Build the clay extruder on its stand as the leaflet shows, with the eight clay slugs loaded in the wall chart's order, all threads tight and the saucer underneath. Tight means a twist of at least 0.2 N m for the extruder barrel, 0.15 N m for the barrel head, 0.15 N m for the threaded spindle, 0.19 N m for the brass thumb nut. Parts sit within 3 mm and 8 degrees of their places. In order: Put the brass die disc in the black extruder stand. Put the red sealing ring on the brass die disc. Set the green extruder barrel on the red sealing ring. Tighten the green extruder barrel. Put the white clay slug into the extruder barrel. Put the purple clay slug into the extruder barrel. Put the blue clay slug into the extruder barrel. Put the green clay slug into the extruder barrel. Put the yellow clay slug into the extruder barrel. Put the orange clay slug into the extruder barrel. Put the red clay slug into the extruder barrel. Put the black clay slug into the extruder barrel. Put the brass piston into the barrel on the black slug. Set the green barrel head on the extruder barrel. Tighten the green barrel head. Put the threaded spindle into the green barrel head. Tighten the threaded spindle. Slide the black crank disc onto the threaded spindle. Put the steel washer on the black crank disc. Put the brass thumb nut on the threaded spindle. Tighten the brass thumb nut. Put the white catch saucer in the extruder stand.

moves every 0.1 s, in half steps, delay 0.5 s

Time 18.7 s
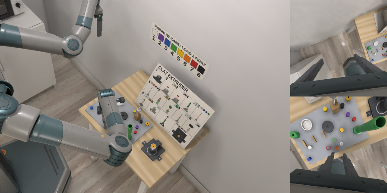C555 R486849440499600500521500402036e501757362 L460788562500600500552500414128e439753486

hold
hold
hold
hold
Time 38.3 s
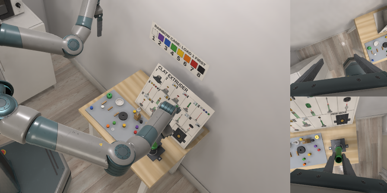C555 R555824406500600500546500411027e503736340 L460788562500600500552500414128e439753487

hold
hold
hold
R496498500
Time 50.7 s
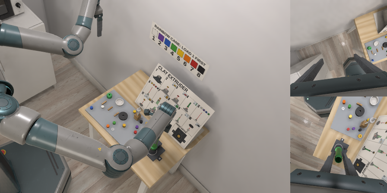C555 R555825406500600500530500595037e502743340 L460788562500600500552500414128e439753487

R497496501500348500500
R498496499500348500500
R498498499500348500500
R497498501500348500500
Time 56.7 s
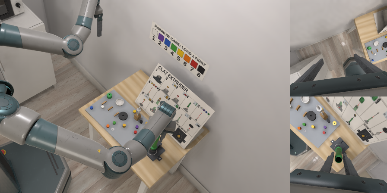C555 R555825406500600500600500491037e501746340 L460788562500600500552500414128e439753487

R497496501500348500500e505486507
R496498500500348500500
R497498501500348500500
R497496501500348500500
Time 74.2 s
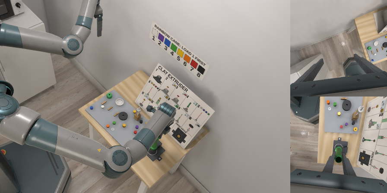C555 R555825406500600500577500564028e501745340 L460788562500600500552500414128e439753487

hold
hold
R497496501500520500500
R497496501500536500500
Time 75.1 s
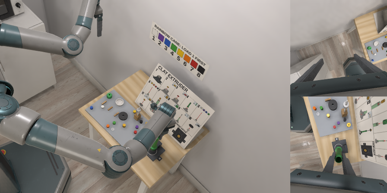C555 R555825406500600500592500539027e501745340 L460788562500600500552500414128e439753487

hold
R497496501500518500500
R497496501500530500500
R497496501500530500500
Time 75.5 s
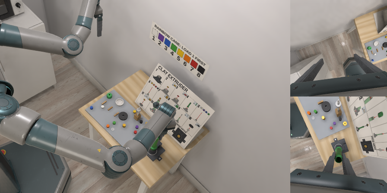C555 R555825406500600500597500525027e501745340 L460788562500600500552500414128e439753487

hold
hold
R497496501498504499500
hold
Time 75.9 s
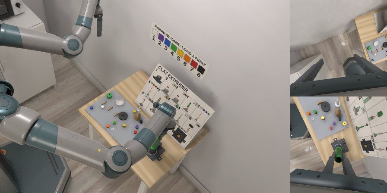C555 R555825406500600500598500521027e501745340 L460788562500600500552500414128e439753487

hold
hold
R497498501500516500500
R497498501500530500500
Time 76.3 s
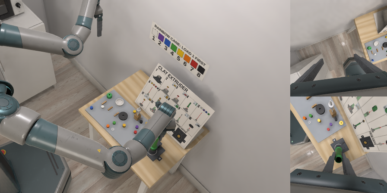C555 R555825406500600500599500511027e501746340 L460788562500600500552500414128e439753487

R497498501500530500500
hold
hold
hold
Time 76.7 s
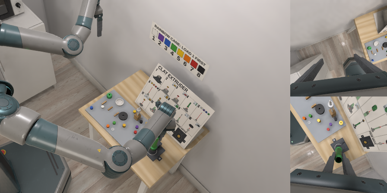C555 R555825406500600500600500510027e501746340 L460788562500600500552500414128e439753487

hold
R497496501500516500500
R497496501500530500500
R497498501500530500500
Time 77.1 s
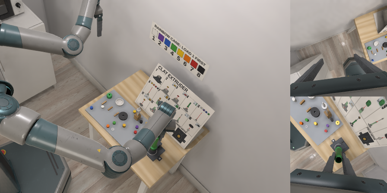C555 R555825406500600500600500497028e501746341 L460788562500600500552500414128e439753487

hold
hold
hold
hold
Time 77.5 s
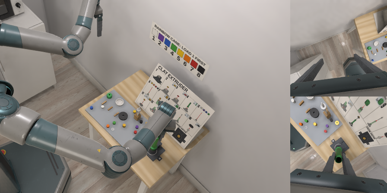C555 R555825406500600500600500493028e501746340 L460788562500600500552500414128e439753487

R496496498500500500510
R496496498500500500509
hold
R497496501
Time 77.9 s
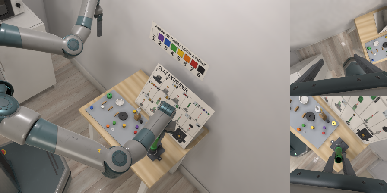C555 R555825406500600500598500482028e501747341 L460788562500600500552500414128e439753487

R497498501500492500500
R497498501501454498500
R497498501501410498500
R497496501500374500500
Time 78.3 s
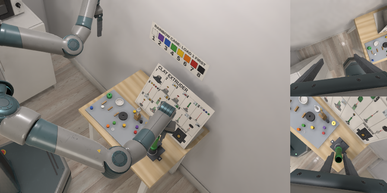C555 R555825406500600500598500482037e501746340 L460788562500600500552500414128e439753487

R497496501500356500500
R496496503500350500500
R496498503500350500500
R497498501500348500500
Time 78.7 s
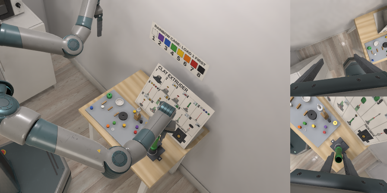C555 R555825406500600500600500501037e501746340 L460788562500600500552500414128e439753487

R497498501500348500500
R497496501501348498500
R497496501501348498500
R497496501500348500500e506486510
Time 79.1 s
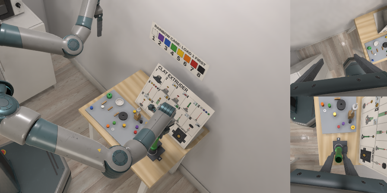C555 R555825406500600500576500565037e501745340 L460788562500600500552500414128e439753487

R497496501500348500500
R497496501500348500500
R497498501500348500500
R496498500500348500500
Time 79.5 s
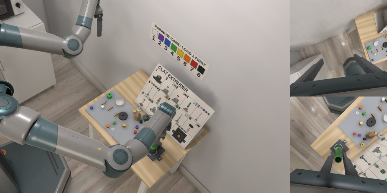C555 R555825406500600500504500600037e502744340 L460788562500600500552500414128e439753487

R497498501500350500500
R497496501500350500500
R498496499500348500500
R497496501500358500500
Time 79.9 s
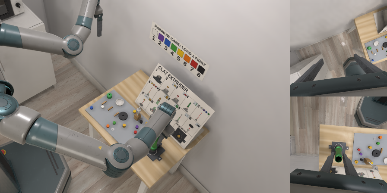C555 R555825406500600500422500562037e502741340 L460788562500600500552500414128e439753487

R498496499500398500500
R497498501500444500481
hold
hold
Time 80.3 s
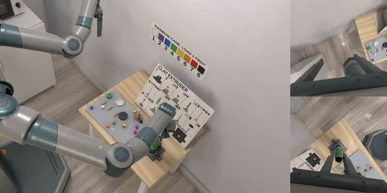C555 R555825406500600500401500485037e502740340 L460788562500600500552500414128e439753487

hold
hold
hold
R497498501500504500500
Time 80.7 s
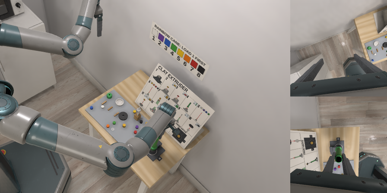C555 R555825406500600500417500444027e503740340 L460788562500600500552500414128e439753487

R497498501500520500500
R497498501500532500500
R497498501500530500500
R497498501500520500500
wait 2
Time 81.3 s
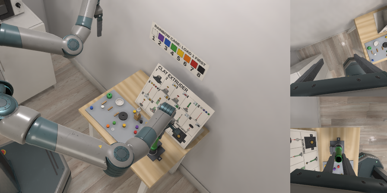C555 R555825406500600500417500444027e503740340 L460788562500600500552500414128e439753487

hold
R497498501500504500500
R497498501500524500500
R497498501500542500500
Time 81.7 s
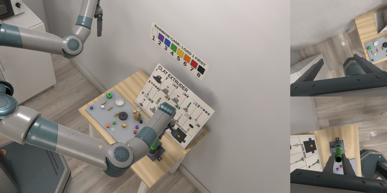C555 R555825406500600500410500456027e503740340 L460788562500600500552500414128e439753487

R497498501500540500500
R497498501500526500500
hold
hold
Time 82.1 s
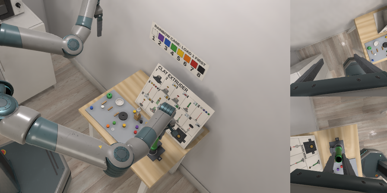C555 R555825406500600500409500459027e502740340 L460788562500600500552500414128e439753487

hold
hold
R497498501500502500510
R497498501500502500508
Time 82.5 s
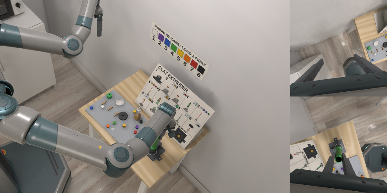C555 R555825406500600500403500475028e502740340 L460788562500600500552500414128e439753487

hold
R497496501
hold
hold
hold
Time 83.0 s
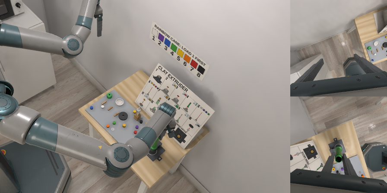C555 R555825406500600500403500476038e502740340 L460788562500600500552500414128e439753487

hold
hold
hold
R497476501
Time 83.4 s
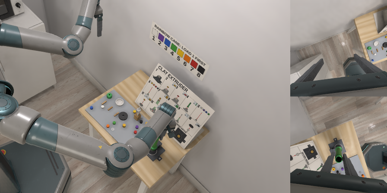C555 R555825406500600500403500476036e502740340 L460788562500600500552500414128e439753487

R497452501
R497418501500498500500
R495396502500496500494e506450492
R479382514500492500500
R462384530500490500500
R433412556498488499500
R410448575497486501500
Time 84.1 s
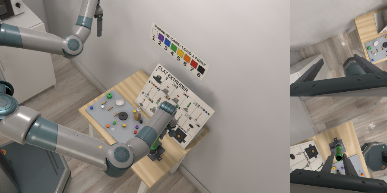C555 R555821406500600501403500476036e503739340 L460788562500600500552500414128e439753487

R393486589499484502500
R386510594499482502500
R385528596500480500500
R385538596500480500500
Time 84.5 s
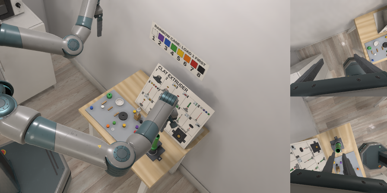C555 R552804409500600501404501472030e503731338 L460788562500600500552500414128e439753487

R388546595500480500500
R389550594502480501500
R392556593502480501500
R393562589502480501500e500542583
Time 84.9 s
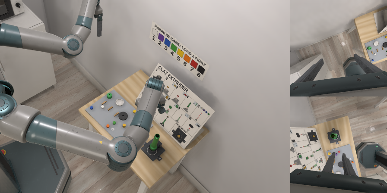C555 R534802424500600500407500463030e505731344 L460788562500600500552500414128e439753487

R394566587500480500500e497544589
R397572587500480500500e493546593
R400576586500480500500
R402582582500482500500
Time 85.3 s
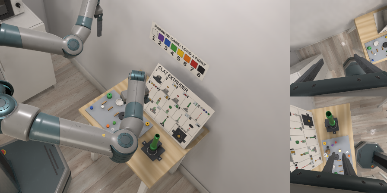C555 R517810439501600500412501453030e506737354 L460788562500600500552500414128e439753486

R406590578500482500500
R411596573502484501500
R421600565502486501500
R433600556502488501500
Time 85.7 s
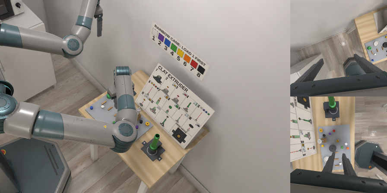C555 R503820451501600500417500444030e506742365 L460788562500600500552500414128e439753486

R449592541501490498500
R466582527501492498500
R478564516
R489546508
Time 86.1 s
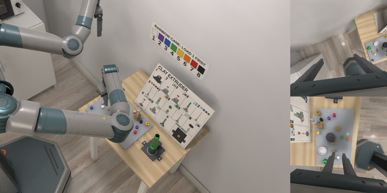C555 R487836464500600500423500436030e501754382 L460788562500600500552500414128e439753486

R495526502
hold
hold
hold
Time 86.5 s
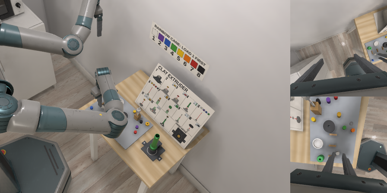C555 R480849470500600500426500433030e497761388 L460788562500600500552500414128e439753486

hold
hold
hold
R499500497
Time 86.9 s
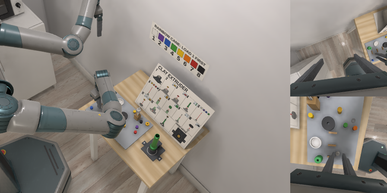C555 R480854471500600500426500432030e495764390 L460788562500600500552500414128e439753486

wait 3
R501506503
R504514506
R504520506500502500500
R503520504
R500516500
R500512500
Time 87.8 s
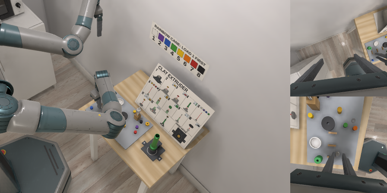C555 R480854470500600500426500432030e495764390 L460788562500600500552500414128e439753486

hold
hold
hold
R498498499500500500485
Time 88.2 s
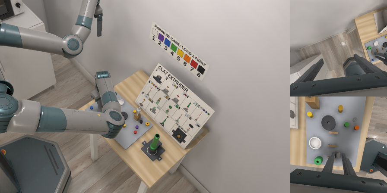C555 R480857471500600500426500433030e494766391 L460788562500600500552500414128e439753486

hold
hold
hold
hold
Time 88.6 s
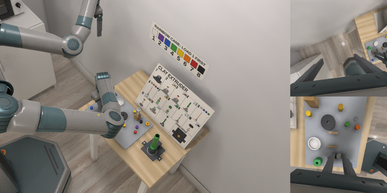C555 R481859471500600500426500433030e493766391 L460788562500600500552500414128e439753486

R498498499500500500497
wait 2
R498476499500498500500
R501454498500496500500
R508420493500492500500
R516398486500486500500
R530380473500478500500
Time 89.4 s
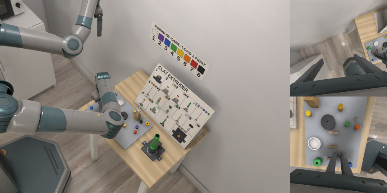C555 R481859471500600500426500433017e493766391 L460788562500600500552500414128e439753486

R543372459499472502500
R559376447499468502500
R570382437499464502500
R581394429499462502500
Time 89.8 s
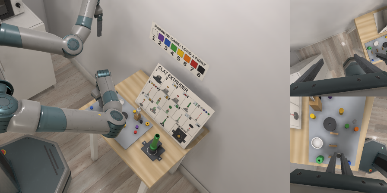C555 R482849471500600500428501430017e496761389 L460788562500600500552500414128e439753486

R588402421498460499500
R594412418498458499500
R598420415498456499500
R602430411500456500500
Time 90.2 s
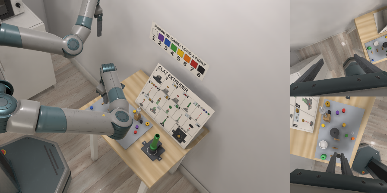C555 R489832465500600501439501421017e501752383 L460788562500600500552500414128e439753486

R605438410500456500500
R607446406500456500500
R609452405498456499500
R610460404498458499500
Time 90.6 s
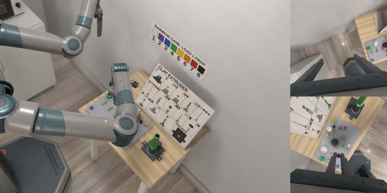C555 R505815451500600500461500408017e506737366 L460788562500600500552500414128e439753486

R612466405498458499500
R613476403500462500500
R613486403500464500500
R607498406500468500500e494490472
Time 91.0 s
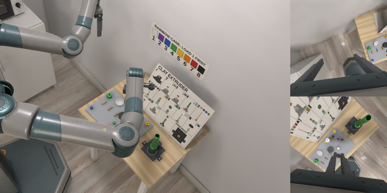C555 R522807437500600501484501401017e507731353 L460788562500600500552500414128e439753486

R598510413499472497500
R581522429499476497500
R561534446499482497500
R538536466
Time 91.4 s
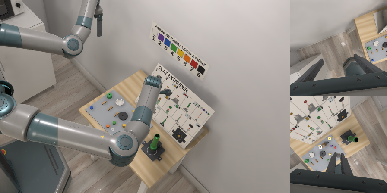C555 R539803423499600500503500400017e506728346 L460788562500600500552500414128e439753486

R519532481
R506520492
hold
R498502499
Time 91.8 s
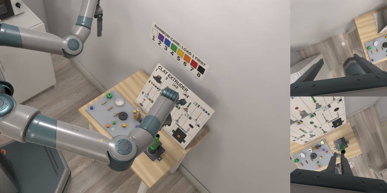C555 R554805410499600500519501402017e505727341 L460788562500600500552500414128e439753486

hold
hold
hold
hold
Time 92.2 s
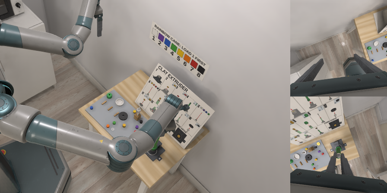C555 R558810407499600500522500402017e505729341 L460788562500600500552500414128e439753487

hold
R496496503
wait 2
R493496501
R488498501
R487498500
R485500499
R486502497
R486504497
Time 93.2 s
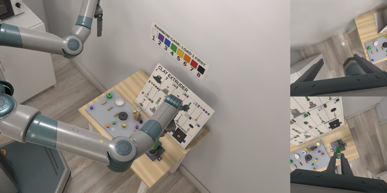C555 R558810407500600500522500402017e505729341 L460788562500600500552500414128e439753486

R486504497
R489506499
R491506500
R493510501
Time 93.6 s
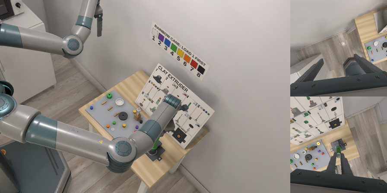C555 R557810407500600500522500402017e504730340 L460788562500600500552500414128e439753486

R495510502
R496512500
R497510501
hold
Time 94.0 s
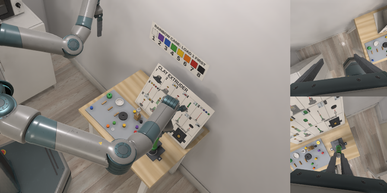C555 R555812406500600500522500402017e504730339 L460788562500600500552500414128e439753487

hold
R497498501501500498500
hold
hold
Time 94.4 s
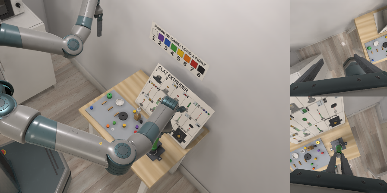C555 R555813406500600500522500402017e504731339 L460788562500600500552500414128e439753487

hold
R497496501500500500510
R497496501500500500509
hold
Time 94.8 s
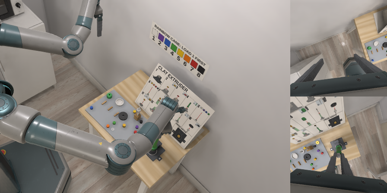C555 R555814406500600500522500402017e504731339 L460788562500600500552500414128e439753486

hold
hold
hold
R493478505498498499504
